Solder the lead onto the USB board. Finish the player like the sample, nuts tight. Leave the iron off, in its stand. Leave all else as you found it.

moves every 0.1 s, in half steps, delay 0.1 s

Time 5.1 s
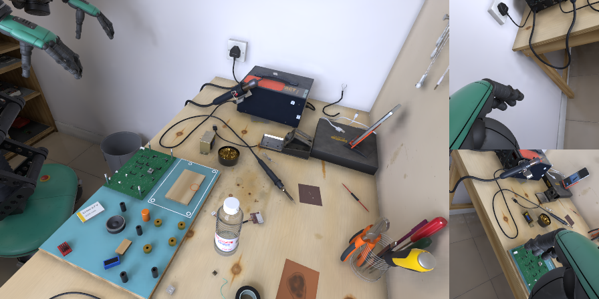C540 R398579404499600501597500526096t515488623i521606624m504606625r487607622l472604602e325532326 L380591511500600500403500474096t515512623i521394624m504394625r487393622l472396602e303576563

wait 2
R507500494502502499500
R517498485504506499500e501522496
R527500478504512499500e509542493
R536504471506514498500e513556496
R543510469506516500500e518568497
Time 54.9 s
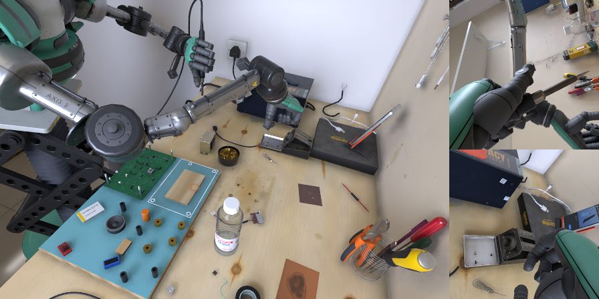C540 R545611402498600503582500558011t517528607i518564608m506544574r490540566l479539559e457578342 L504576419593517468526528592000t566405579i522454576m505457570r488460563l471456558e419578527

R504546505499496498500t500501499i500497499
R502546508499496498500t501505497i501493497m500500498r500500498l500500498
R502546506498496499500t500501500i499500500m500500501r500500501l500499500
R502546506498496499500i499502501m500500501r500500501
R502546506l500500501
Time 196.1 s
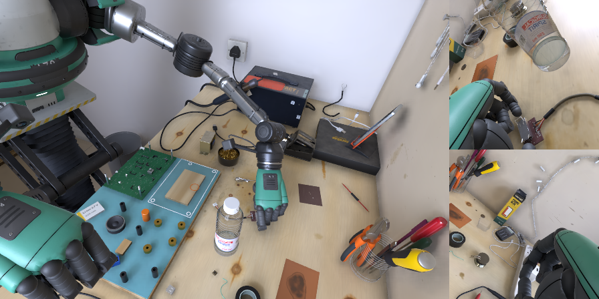C540 R467584282525597492593474473000t517539606i520551608m507544568r490541560l479540555e352571285 L531643346500600500497500600023t517479606i517427608m506456575r490460566l478461560e483573433

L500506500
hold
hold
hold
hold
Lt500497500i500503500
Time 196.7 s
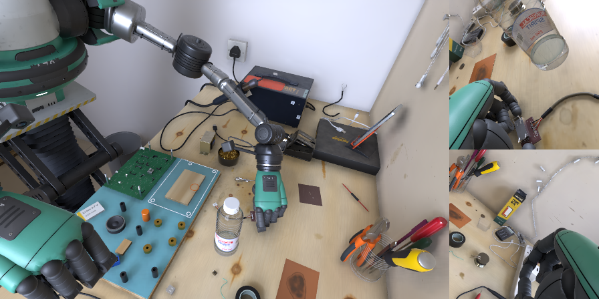C540 R467584282525597492593474473000t517539606i520551608m507544568r490541560l479540555e352571285 L531644346500600500497500600023t517479606i517427607m506456575r490460566l478461560e482574433

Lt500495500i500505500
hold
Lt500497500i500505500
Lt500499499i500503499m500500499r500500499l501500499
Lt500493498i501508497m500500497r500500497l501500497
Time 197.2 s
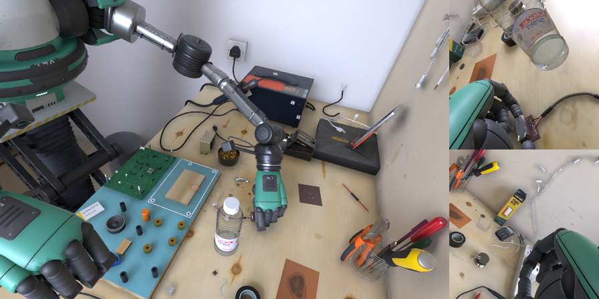C540 R467584282525597492593474473000t517539606i520551608m507544568r490541560l479540555e352571285 L531644346500600500497500600018t517477607i517431608m506456574r490460566l479461560e482574433

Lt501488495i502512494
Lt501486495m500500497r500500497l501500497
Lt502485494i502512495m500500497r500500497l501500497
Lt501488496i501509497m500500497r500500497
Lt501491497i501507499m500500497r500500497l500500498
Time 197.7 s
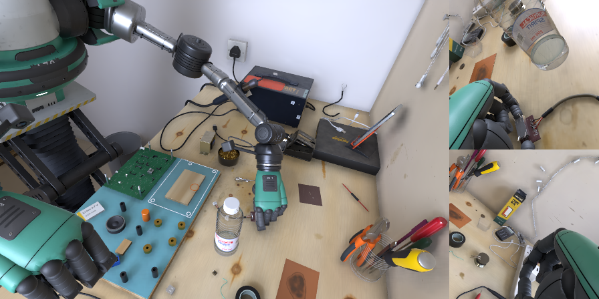C540 R467584282525597492593474473000t517539606i520551608m507544568r490541560l479540555e352571285 L531644346500600500497500600017t517476607i517432607m506456569r490460561l479461555e482574433

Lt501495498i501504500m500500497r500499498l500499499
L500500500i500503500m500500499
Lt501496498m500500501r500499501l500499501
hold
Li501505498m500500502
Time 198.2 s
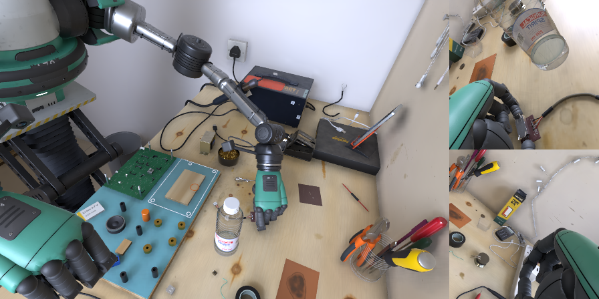C540 R467584282525597492593474473000t517539606i520551608m507544568r490541560l479540555e352571285 L531644346500600500497500600017t517476607i517431608m506456568r490459561l479460555e483574433

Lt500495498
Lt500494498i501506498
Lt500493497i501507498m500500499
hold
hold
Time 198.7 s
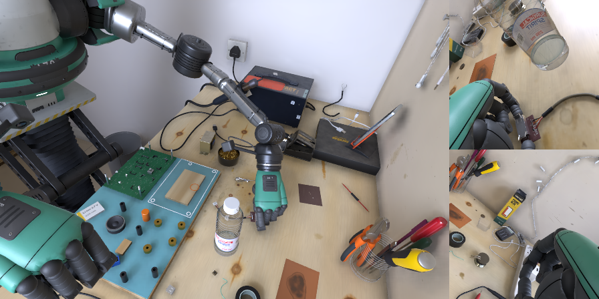C540 R467584282525597492593474473000t517539606i520551608m507544568r490541560l479540555e352571285 L531644346500600500497500600017t517476607i517432608m506456568r490459561l479459555e482574433

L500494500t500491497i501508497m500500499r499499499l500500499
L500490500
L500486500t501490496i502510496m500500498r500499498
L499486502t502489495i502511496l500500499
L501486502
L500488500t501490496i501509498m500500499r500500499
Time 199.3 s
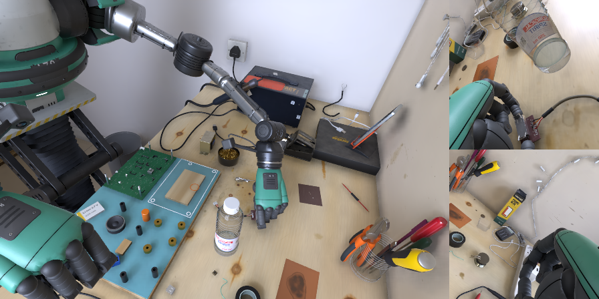C540 R467584282525597493593474473000t517539606i520551608m507544568r490541560l479540555e352571285 L531641346500600500497500600017t517476607i517432607m506456566r490458559l478459554e483573434

L499492498t500493497i500505499
Lt500495498i500504500m500500501r500501501l501500501
Lm500500503r500501502
hold
Lt501494497i501506498l500501501
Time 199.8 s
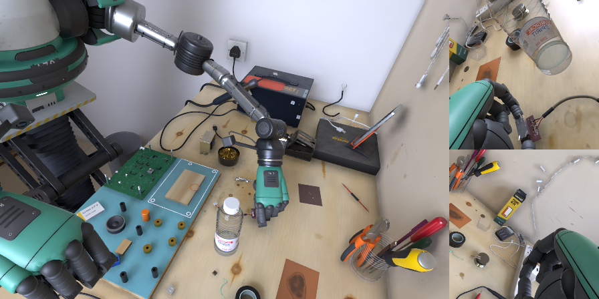C540 R467584282525597492593474473000t517539606i520551608m507544568r490541560l479540555e352571285 L532640346500600500497500600017t517476607i517432608m506456568r490459560l479459554e483572434

hold
hold
Lt500492497i501507497m500500499
hold
Lt500491497i501509497r500499499l500499499
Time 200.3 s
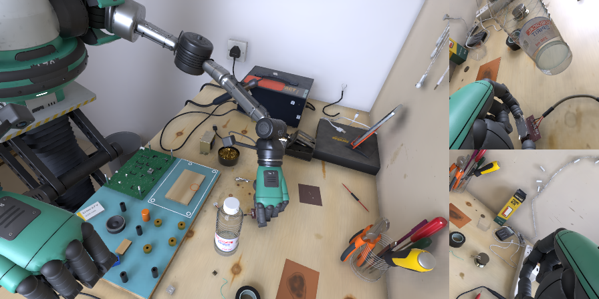C540 R467584282525597492593474473000t517539606i520551608m507544568r490541560l479540555e352571285 L532640346500600500497500600017t518476607i517432608m506456568r490459561l478460555e483572434

Lt501490496m500500499
hold
Lt501489495i502509496m500500499r499500499l501500499
hold
hold
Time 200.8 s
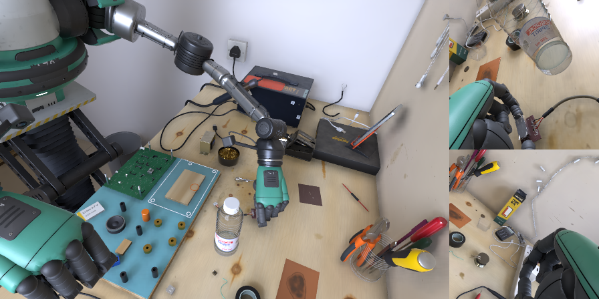C540 R467584282525597492593474473000t517539606i520551608m507544568r490541560l479540555e352571285 L531640346500600500497500600017t517476607i517432607m506456567r490458559l479459554e483572434

hold
hold
hold
L500504500
L500508500
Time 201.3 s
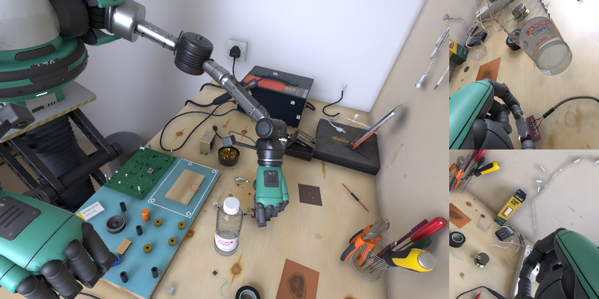C540 R467584282525597492593474473000t517539606i520551608m507544568r490541560l479540555e352571285 L532640346500600500497500600017t517476607i518432607m506456567r490458559l479460553e483572434

L498510501
L498510501
L500512500
L500512500t501492497i501507499m500500499
Lt500497499i500502500
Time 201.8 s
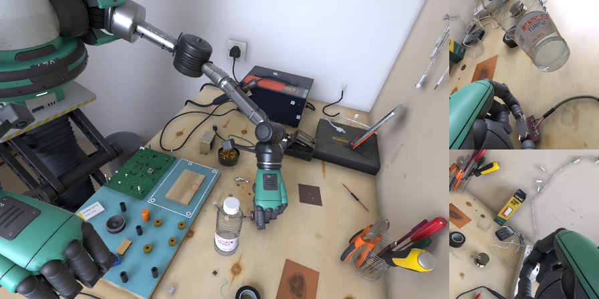C540 R467584282525597492593474473000t517539606i520551608m507544568r490541560l479540555e352571285 L531643346500600500497500600017t517476607i518432607m506456566r490458559l479460553e482574433

Lt500501500i500499500m500500501
Lt500502500m500500501
Lt500503500i500499500
Lt500503500i500498500
Lt500503500i500496500
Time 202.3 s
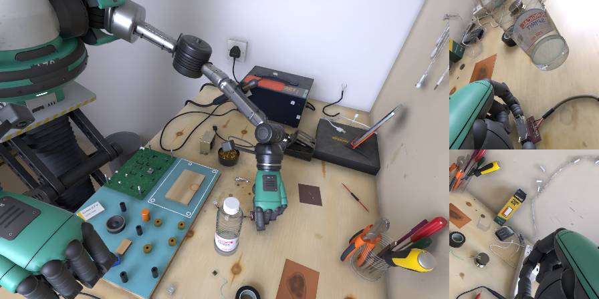C540 R467584282525597492593474473000t517539606i520551608m507544568r490541560l479540555e352571285 L531643346500600500497500600021t517479607i518430608m506456567r490458559l479460553e482574433

Lt499501500i499497500m500500503r500500502l500501502
Lt500500499i499498500m500501505r500500503l500501504
Lm500500505r500500504
Lt500500499m500500504l501500504
Lr500500502l500500502
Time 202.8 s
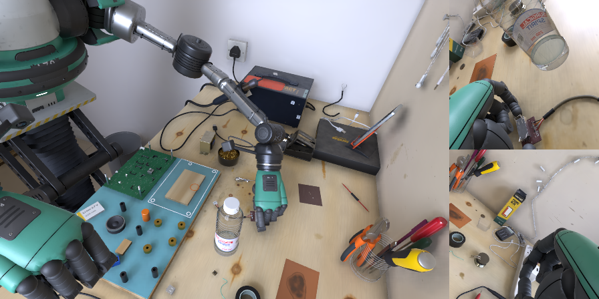C540 R467584282525597492593474473000t517539606i520551608m507544568r490541560l479540555e352571285 L531643346500600500497500600023t517480606i517427608m506456573r490458563l479461558e482574433

Lm500500502r500500502l500500502
hold
Lr500501501l501500501
L500500500500502500500r500501501
L500498500500506500500
L499496498500510500500
L499496498500508500500
hold
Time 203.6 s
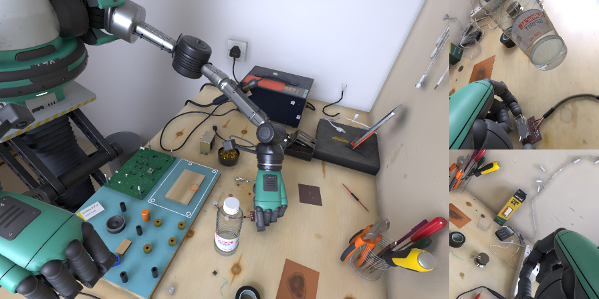C540 R467584282525597492593474473000t517539606i520551608m507544568r490541560l479540555e352571285 L532643346500600500501500600023t517480606i517427608m506456574r490460566l479461560e482574432

hold
hold
Lt500496500i500505500
hold
Lt500495500i500505500
Lt500499500i500501500
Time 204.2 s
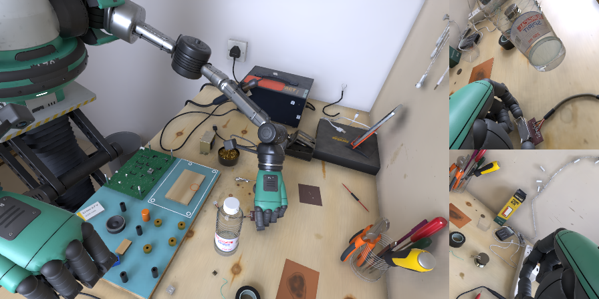C540 R467584282525597492593474473000t517539606i520551608m507544568r490541560l479540555e352571285 L531643346500600500503500600018t517477606i517431608m506456574r490460566l479461560e482574431

Lt500497499i501505498m500500499r500500499l500500499
Lt501492497i502510495m500500497r500500497l500500497
Lt501487496i502513494l501500497
Lm500500497r500500497
Lt502487496i502512496m500500497r500500497l501499498
Lm500500497l500500498
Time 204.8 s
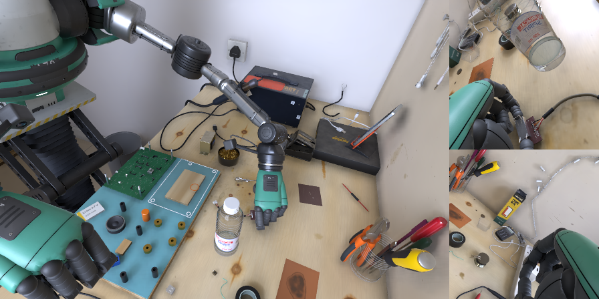C540 R467584282525597492593474473000t517539606i520551608m507544568r490541560l479540555e352571285 L531643346500600500503500600014t517474605i518434606m506456571r490460562l479461557e482574431

Lm500500497r500500497l500500498
Lt501488496m500500497l500500498
Li502513494m500500497r500499497l500499498
hold
Lm500500497r500499498l500499498
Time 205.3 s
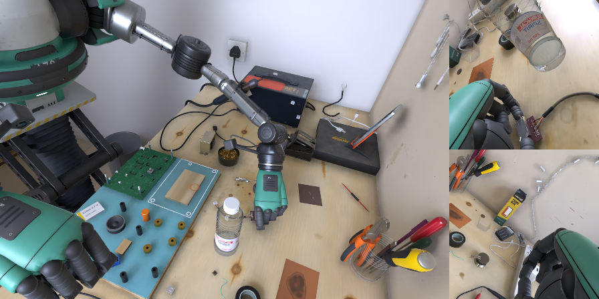C540 R467584282525597492593474473000t517539606i520551608m507544568r490541560l479540555e352571285 L531643346500600500503500600013t517473606i517434607m506456565r490459558l478460553e482574431

L500488500e505488505
L501468504
L504448505m500499499r500499499l500499499
L502438508
L500436508
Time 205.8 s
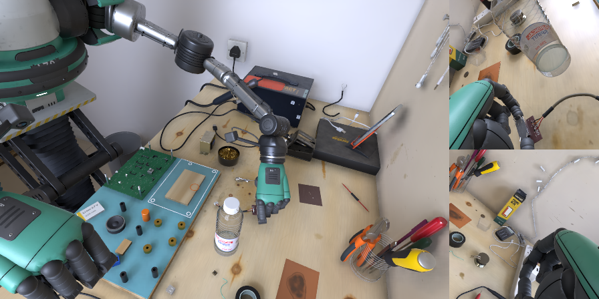C540 R467584282525597493593474473000t517539606i520551608m507544568r490541560l479540555e352571285 L532634346500600500502500600013t517473606i517434607m506455563r490458556l478458551e484569435

L497436511
L493446510500508500500
L491456511498518501500
L484472511499528502500
L482480511501532502500
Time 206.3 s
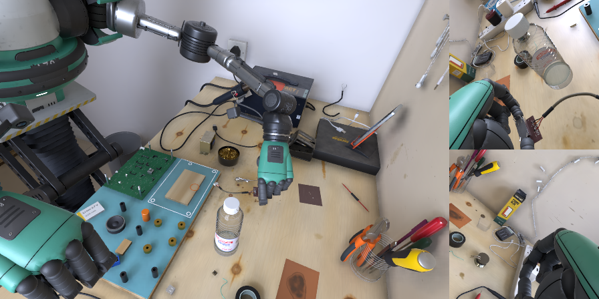C540 R467584282525597492593474473000t517539606i520551608m507544568r490541560l479540555e352571285 L530622349500600500513500599013t517473606i517434607m506455563r490458556l478458551e486565439

L478484510500532500500e501490496
L478486512500532500500
L477486515500532500500
L477488515500534500500
L477488515500534500500
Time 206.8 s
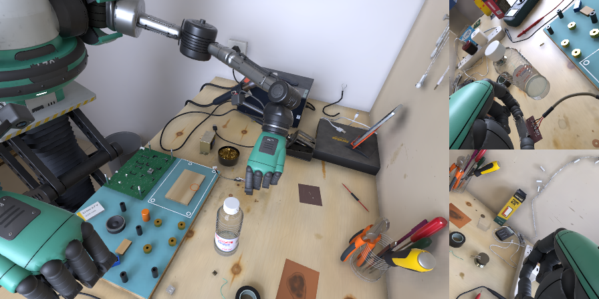C540 R467584282525597492593474473000t517539606i520551608m507544568r490541560l479540555e352571285 L524619352500600500541500591013t517473606i517434607m506455563r490458556l478458551e486564439

L478488512500532500500
L477486513500532500500
L477486513502532499500
L477486513502532501500
L477488513501532502500
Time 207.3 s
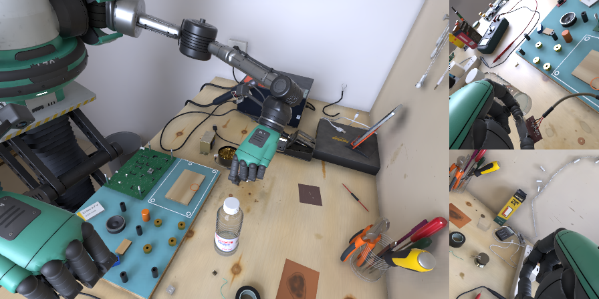C540 R467584282525597492593474473000t517539606i520551608m507544568r490541560l479540555e352571285 L519615356500600500565500576013t517473606i517434607m506455563r490458556l478458551e486563437

L477488513500534500500
L477486513500534500500
L478486512500532500500e502488491
L478488512500530500500
L484490511500522500500
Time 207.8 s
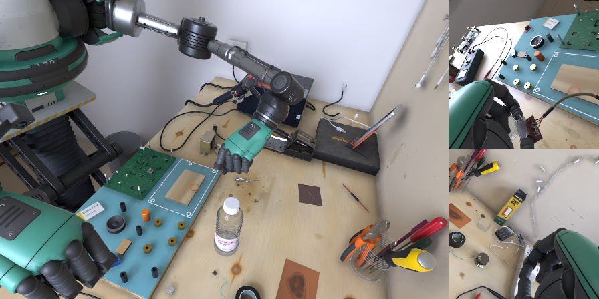C540 R467584282525597493593474473000t517539606i520551608m507544568r490541560l479540555e352571285 L513612359500600500584500555013t517473606i517434607m506455563r490458556l478458551e486561435

L491494505500512500500
hold
hold
hold
hold
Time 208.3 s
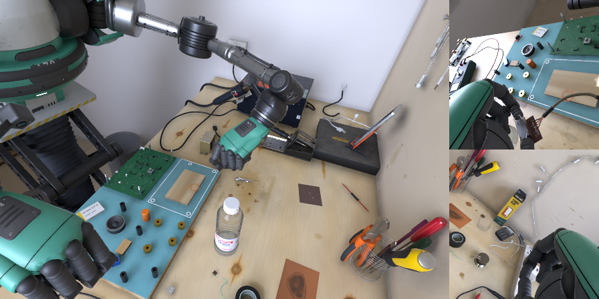C540 R467584282525597492593474473000t517539606i520551608m507544568r490541560l479540555e352571285 L512612359500600500587500550013t517473606i517434607m506455563r490458556l478458551e486561435

B497500501
B487500505
L499498502 B472499510
L495494505500500500500 B457498515
B445498519
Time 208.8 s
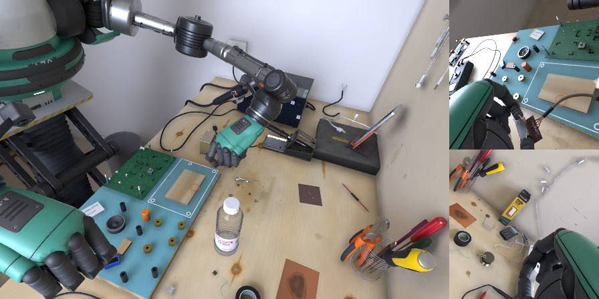C540 R463585288525597493593475475000t517539606i520551608m507544568r490541560l479540555e347571289 L506613367499600500585501552013t517473606i517434607m506455563r490458556l478458551e477561442

B438498522
B436497523
B438497523
B444498521
B453498517
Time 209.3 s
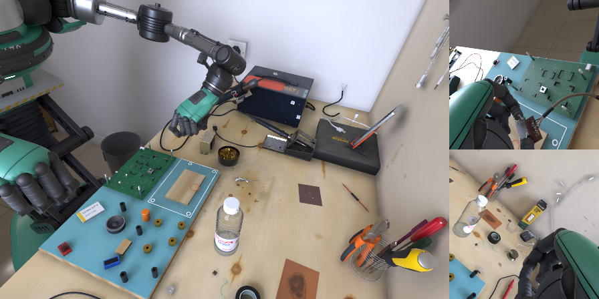C540 R443584311526597495595474482000t517539606i520551608m507544568r490541560l479540555e329571302 L480611393500600500581500559013t517473606i517434607m506455563r490458556l478458551e447561464

B466499512
B481499507
hold
hold
hold
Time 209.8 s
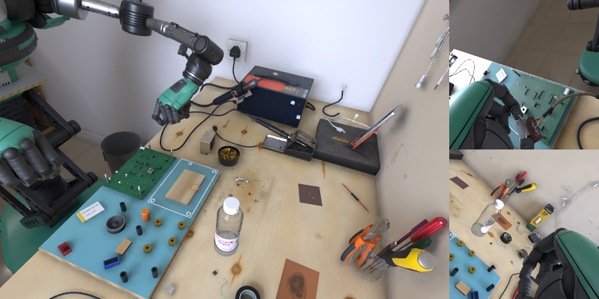C540 R438584317526597496595474485000t517539606i520551608m507544568r490541560l479540555e323571305 L473612399500600500580500561013t517473606i517434607m506455563r490458556l478458551e437561471

hold
hold
hold
hold
hold
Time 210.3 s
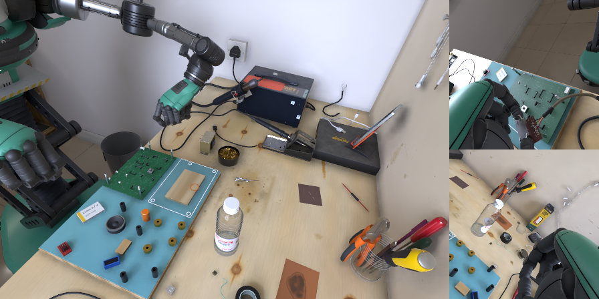C540 R438584317526597496595474485000t517539606i520551608m507544568r490541560l479540555e323571305 L472612399500600500580500561013t517473606i517434607m506455563r490458556l478458551e437561470

hold
hold
hold
hold
L485502477497500497500
